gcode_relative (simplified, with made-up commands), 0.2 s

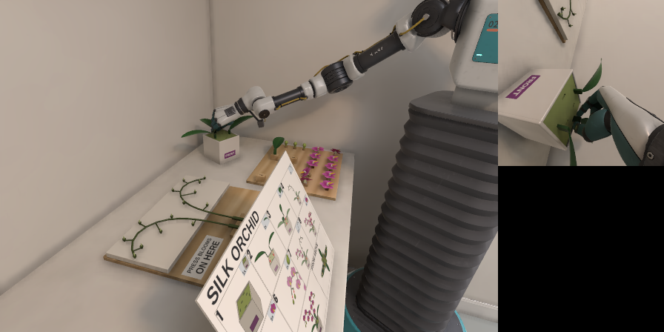R 379 -785 916, 7 -71 -70, 100 6 4, 4, tips 14 33 124, 16 59 125, 7 45 63, -10 43 56, -22 42 51. Base. Camera 1012 159 1333, -58 -67 -46, -76 65 2

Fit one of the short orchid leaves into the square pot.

G91 G1 X0.3 Y-0.3 Z-0.3 A0.0 B0.0 C0.0 S8.3
M100 (index) 0.9 0.8 0.2
